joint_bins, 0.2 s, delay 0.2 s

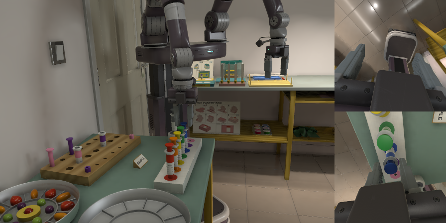R joints 17 48 30 78 0 24 30, 465 -314 142, 0 0 -100, -73 -69 0, 35. L joints 2 27 26 100 0 27 -2, 436 204 251, 0 0 -100, 0 -100 0, 94. Torso joints 870. Base. Camera 1252 -848 450, -83 49 -27, 52 85 -5

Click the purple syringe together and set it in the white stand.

132 119 129 135 128 129 124 96 128 128 128 128 128 128 128 255 128 128 128 128
